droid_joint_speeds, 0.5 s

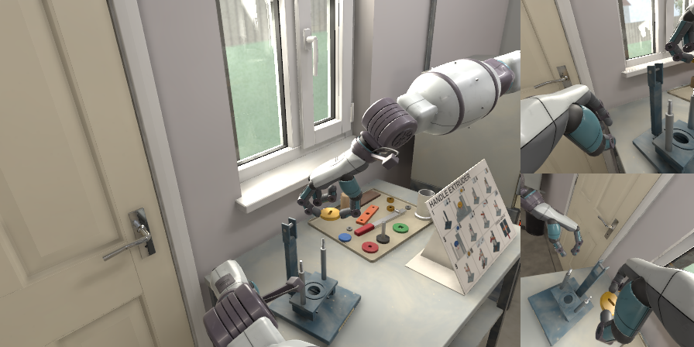R joints 85 71 -79 113 48 -54 48, 688 -365 214, 1 -4 -100, 100 9 1, 25, tips 24 27 133, 25 89 135, 8 55 79. L joints 67 13 -53 71 62 -37 2, 834 -164 117, 0 -48 -88, -79 54 -30, 20, tips 22 -38 153, 30 -78 154, 6 -78 155. Torso joints 490. Base. Camera 575 329 663, 34 -84 -42, -94 -33 -9

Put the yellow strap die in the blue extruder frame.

[0.01, -0.30, -0.04, 0.05, -0.29, -0.38, 0.52, 0.92, 0.000, 0.000, 0.000, 0.000, 0.000, 0.000, 0.000, 0.000, 0.000, 0.00, 0.00, 0.00, 0.00, -0.01, 0.00, 0.00, 0.84, 0.000, 0.000, 0.000, 0.000, 0.000, 0.000, 0.000, 0.000, 0.000, 0.001, 0.000, 0.000, 0.000]
